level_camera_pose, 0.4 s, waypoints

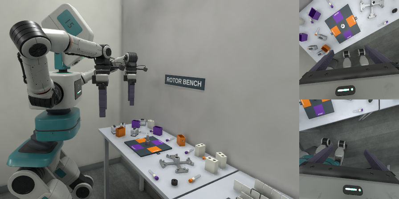R -204 212 840, 0 100 0, 18 0 -98, 128. L -107 223 1133, 0 100 0, 18 0 -98, 128. Base. Camera 1232, 1 18 98, 100 -3 0
R449553460500600500518500402128 L473556533500600500518500402128 B500500500

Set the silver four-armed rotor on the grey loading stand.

L473556534500600500518500402128 B543500501
